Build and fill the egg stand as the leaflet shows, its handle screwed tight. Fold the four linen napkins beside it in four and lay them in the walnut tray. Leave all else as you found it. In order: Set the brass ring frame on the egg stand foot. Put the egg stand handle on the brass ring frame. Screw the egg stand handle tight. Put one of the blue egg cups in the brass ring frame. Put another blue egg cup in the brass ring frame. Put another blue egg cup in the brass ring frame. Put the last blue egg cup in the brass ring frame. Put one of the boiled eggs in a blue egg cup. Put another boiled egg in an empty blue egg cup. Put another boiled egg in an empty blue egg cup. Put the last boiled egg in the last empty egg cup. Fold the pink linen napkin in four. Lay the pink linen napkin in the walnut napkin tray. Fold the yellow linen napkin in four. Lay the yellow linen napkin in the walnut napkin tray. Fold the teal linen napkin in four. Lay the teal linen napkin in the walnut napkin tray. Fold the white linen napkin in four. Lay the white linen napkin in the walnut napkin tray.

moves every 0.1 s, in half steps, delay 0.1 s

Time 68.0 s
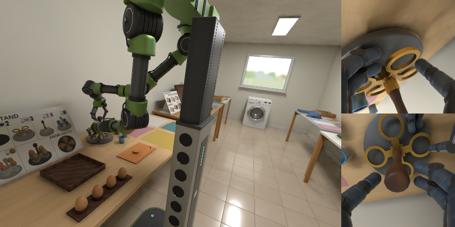C515 R386601527500600500445500417044t500468645i512529646m488529647e462535512 L384630509459577550411454499046t500532646i512469646m488470647e470559419

R502500501500492500500m500501500
R502500501500476500500
R502500501500450500500 Li500478502
R500500500500426500500
R500500500500408500500
R502500501500398500500
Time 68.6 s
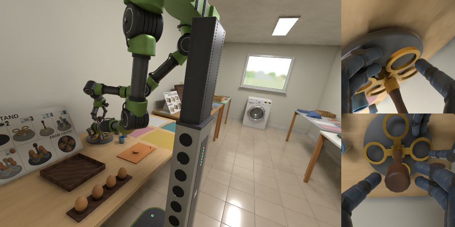C515 R386601527500600500465500406044t500468645i512530646m488530647e466538511 L384630509459577550411454499045t500532646i512469647m488470647e470559419

R502500501500396500500
R502500501502394501500
R502500501502394501500
R502500501502394501500 Li500477501
R502500501499396502500
